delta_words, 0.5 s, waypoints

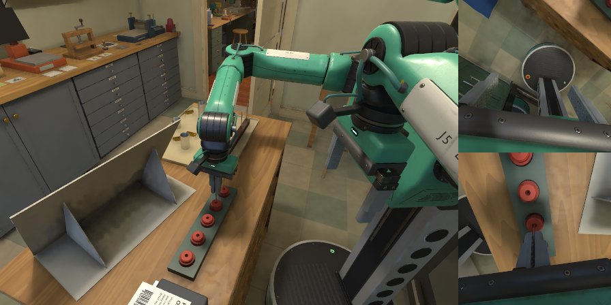R -22 519 511, 1 100 -1, -93 1 36, 3. L 204 284 293, 0 100 0, -7 0 100, 110. Base. Camera 614, 2 60 80, 100 -3 0

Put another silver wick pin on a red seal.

R left 1 up 6 tipaway 0 open 29 L left 1 tipaway 0 B500500500
